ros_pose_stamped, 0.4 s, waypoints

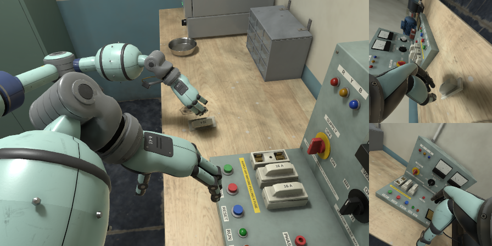R 531 -12 321, 0 0 -100, 100 0 0, 96, tips 15 -12 123, 21 106 124, 4 106 125, -13 107 122. L 622 444 95, 55 28 -79, -37 93 7, 12, tips 15 -35 124, 24 -64 126, 6 -60 125, -10 -40 66. Camera 547 -260 694, 2 73 -69, 100 -8 -6
right_pose: {position: {x: 0.5308, y: -0.0123, z: 0.3212}, orientation: {x: 0.707, y: 0.707, z: -0.001, w: 0.001}}
right_gripper: {position: 0.0960}
right_thumb: {thumb_x: 0.0149, thumb_y: -0.0120, thumb_z: 0.1231}
right_index: {index_x: 0.0211, index_y: 0.1056, index_z: 0.1242}
right_middle: {middle_x: 0.0039, middle_y: 0.1063, middle_z: 0.1253}
right_ring: {ring_x: -0.0126, ring_y: 0.1067, ring_z: 0.1216}
left_pose: {position: {x: 0.6220, y: 0.4442, z: 0.0948}, orientation: {x: -0.168, y: 0.930, z: 0.092, w: 0.313}}
left_gripper: {position: 0.0122}
left_thumb: {thumb_x: 0.0152, thumb_y: -0.0348, thumb_z: 0.1244}
left_index: {index_x: 0.0238, index_y: -0.0638, index_z: 0.1256}
left_middle: {middle_x: 0.0064, middle_y: -0.0602, middle_z: 0.1255}
left_ring: {ring_x: -0.0098, ring_y: -0.0404, ring_z: 0.0659}

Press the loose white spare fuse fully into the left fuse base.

right_pose: {position: {x: 0.5311, y: -0.0125, z: 0.3209}, orientation: {x: 0.707, y: 0.707, z: 0.000, w: 0.000}}
left_pose: {position: {x: 0.6268, y: 0.4199, z: 0.0775}, orientation: {x: -0.021, y: 0.919, z: 0.250, w: 0.305}}
left_gripper: {position: 0.0354}
left_thumb: {thumb_x: 0.0152, thumb_y: -0.0218, thumb_z: 0.1244}
left_index: {index_x: 0.0238, index_y: -0.0718, index_z: 0.1256}
left_middle: {middle_x: 0.0064, middle_y: -0.0723, middle_z: 0.1255}
left_ring: {ring_x: -0.0098, ring_y: -0.0404, ring_z: 0.0660}
